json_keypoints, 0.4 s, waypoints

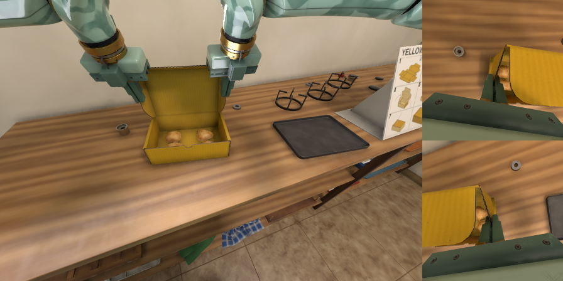R 612 -111 181, 34 3 -94, 8 -100 0, 2. L 617 128 181, 34 -4 -94, -12 -99 0, 2. Base. Camera 237 -12 366, 70 -11 -70, -15 -99 0
{"right": {"points": [571.1, -113.6, 293.8, 611.4, -99.4, 181.1, 613.2, -121.8, 181.1]}, "left": {"points": [576.3, 133.2, 293.3, 616.0, 116.9, 180.7, 618.6, 139.3, 180.6]}, "base": [0.0, 0.0, 0.000]}

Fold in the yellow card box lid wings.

{"right": {"points": [533.1, -93.6, 270.3, 595.6, -89.0, 167.5, 593.3, -108.9, 167.2]}, "left": {"points": [537.6, 115.7, 268.8, 599.3, 108.4, 165.6, 597.7, 128.4, 165.2]}}
